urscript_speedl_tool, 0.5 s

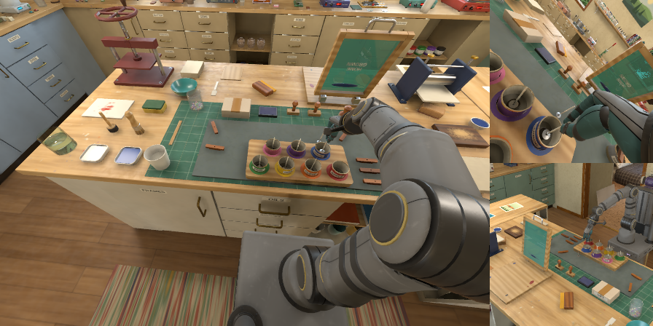R 289 456 432, 2 100 1, 9 -1 100, 0, tips 12 32 105, 14 45 106, 6 37 61. Base. Head 6 54. Camera 572, 0 81 58, 100 0 0

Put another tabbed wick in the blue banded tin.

speedl(in_tool([0.000, -0.001, 0.022, -0.14, 0.01, 0.00]), a=5)
rq_move(255)
set_thumb([0.000, 0.000, 0.000])
set_index([0.000, 0.000, 0.000])
set_middle([0.000, 0.000, 0.000])
set_base([0.000, 0.000, 0.000])
set_head([0.00, 0.00])
